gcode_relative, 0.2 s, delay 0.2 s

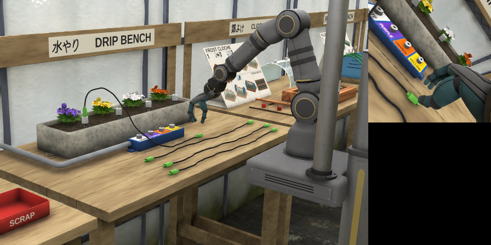R 493 0 71, -1 -5 -100, 100 2 -1, 24, tips 12 21 105, 20 58 105, 5 58 106. Base. Camera -608 1555 580, 58 -77 -26, -80 -61 3

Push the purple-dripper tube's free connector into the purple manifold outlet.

G91 G1 X-0.3 Y-0.2 Z-17.6 A0.0 B0.0 C0.0 S24.5
